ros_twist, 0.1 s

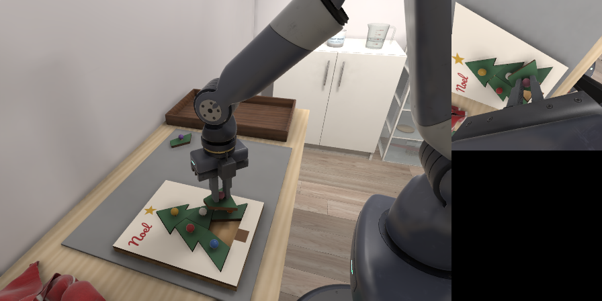R 465 47 83, 0 0 -100, -64 -76 0, 17. Base. Camera 258 456 511, 35 -75 -56, -91 -41 -2

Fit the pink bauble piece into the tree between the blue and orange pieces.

twist: {linear: {x: -0.064, y: 0.089, z: -0.003}, angular: {x: 0.04, y: 0.00, z: -1.49}}
gripper: {position: 0.013}
cmd_vel: {linear: {x: 0.000, y: 0.000}, angular: {z: 0.00}}
